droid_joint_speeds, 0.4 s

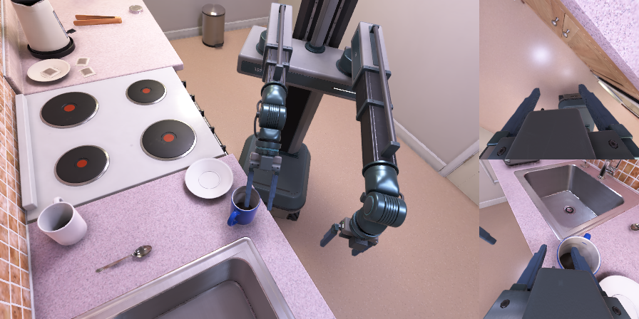R joints -7 60 74 1 -42 0, 755 -76 994, 73 10 -67, 13 -99 -1, 50. L joints 1 136 188 0 -90 -1, 775 179 916, 0 0 -100, 0 -100 0, 80. Torso joints 666. Camera 1114 -101 1634, -61 -8 -79, -25 96 10

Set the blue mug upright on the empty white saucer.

[0.00, 0.001, 0.001, 0.00, 0.00, 0.00, 0.84, 0.00, 0.000, 0.000, 0.00, 0.00, 0.00, 0.00, 0.000]
